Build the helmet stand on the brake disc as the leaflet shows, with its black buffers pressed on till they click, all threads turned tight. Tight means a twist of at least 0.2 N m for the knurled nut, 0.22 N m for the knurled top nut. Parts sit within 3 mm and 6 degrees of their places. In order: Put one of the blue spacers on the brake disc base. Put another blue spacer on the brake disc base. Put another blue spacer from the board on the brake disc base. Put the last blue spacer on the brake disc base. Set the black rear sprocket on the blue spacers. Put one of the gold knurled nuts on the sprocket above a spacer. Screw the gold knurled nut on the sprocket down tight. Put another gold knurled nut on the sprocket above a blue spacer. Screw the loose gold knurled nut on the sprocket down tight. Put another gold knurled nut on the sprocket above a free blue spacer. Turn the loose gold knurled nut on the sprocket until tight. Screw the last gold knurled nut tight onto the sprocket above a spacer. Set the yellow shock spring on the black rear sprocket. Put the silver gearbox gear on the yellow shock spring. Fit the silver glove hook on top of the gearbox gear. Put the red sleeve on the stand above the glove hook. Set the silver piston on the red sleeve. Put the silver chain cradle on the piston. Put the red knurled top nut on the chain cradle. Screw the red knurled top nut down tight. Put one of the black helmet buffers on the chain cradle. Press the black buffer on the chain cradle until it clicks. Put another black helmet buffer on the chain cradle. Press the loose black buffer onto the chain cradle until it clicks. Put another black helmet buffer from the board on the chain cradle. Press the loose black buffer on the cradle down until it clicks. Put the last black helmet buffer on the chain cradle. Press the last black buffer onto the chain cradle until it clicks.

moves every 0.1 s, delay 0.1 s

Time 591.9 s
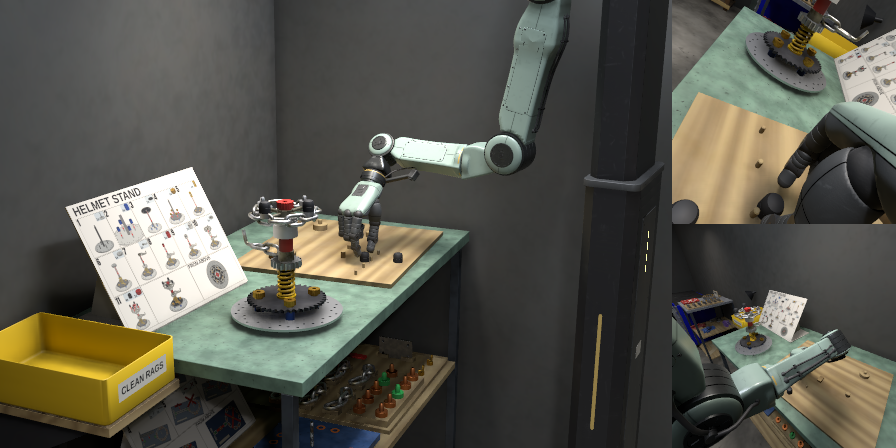C515 R517677828504600491436495423016t519532649i520581650m508553590r487549580e602612814

Rt500504500i500495500
Rt500504500
Rt501500500i500499500
R500498500t501505498i501495498m500500499r500500499
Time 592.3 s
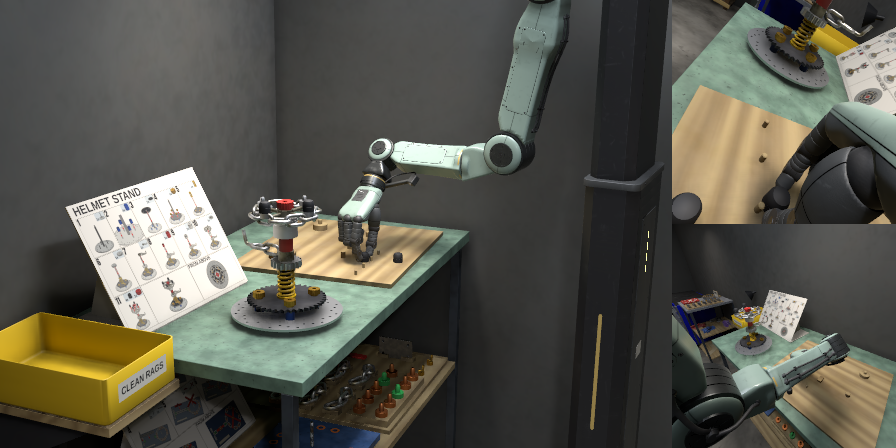C515 R517679828504600491436495423009t519537649i521577650m508553590r487549580e602612814

R499486499t501511497i502489497m500499496r500500496
R497473496t501515496i502486496
R489465486m500500496r500500496
R480464475t501515496i502486496m500500496r500500497
